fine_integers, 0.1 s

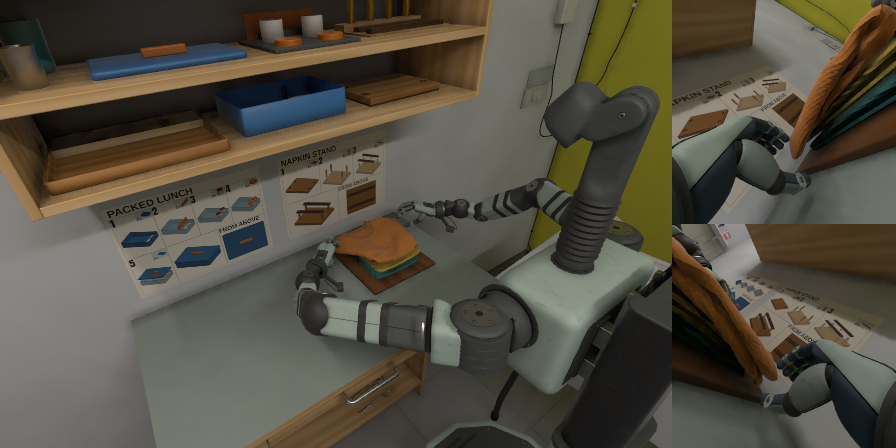R 670 -152 61, 47 58 -67, 43 51 75, 37, tips 12 15 105, 18 64 105, 3 64 105, -11 65 102. L 660 154 51, 47 -56 -68, -43 52 -74, 48, tips 13 -9 105, 18 -70 105, 3 -70 105, -11 -70 102. Base. Camera -166 618 800, 72 -42 -55, -53 -84 -6
67038,-15222,6135,9028,24858,11154,3672,1245,1464,10461,1776,6417,10516,343,6375,10496,-1068,6497,10197,66015,15402,5068,-8974,24930,-10906,4793,1276,-939,10458,1765,-7001,10496,332,-6984,10526,-1052,-6993,10238,0,0,0

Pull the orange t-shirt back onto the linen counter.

67710,-14493,6138,8985,24801,11246,3697,1242,1417,10471,1702,6441,10530,343,6374,10501,-1073,6547,10192,66729,14622,5069,-8968,24890,-10919,4832,1285,-909,10460,1761,-6969,10496,335,-7001,10529,-1050,-7010,10240,2,-20,0
